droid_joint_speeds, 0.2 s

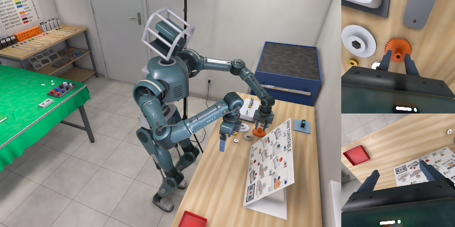R joints 89 44 -64 91 89 -115 46, 487 -252 312, 0 0 -100, 0 100 0, 110. L joints 83 31 -106 66 93 -71 -52, 564 232 39, -1 1 -100, 100 6 -1, 36. Torso joints 411. Base. Camera 669 -993 1037, -42 67 -61, 86 51 -3

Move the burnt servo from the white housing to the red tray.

[0.00, 0.00, 0.00, 0.01, 0.00, 0.00, 0.00, 0.00, 0.13, 0.11, 0.05, 0.16, 0.01, -0.13, 0.03, 0.67, 0.000, 0.000, 0.000, 0.00]
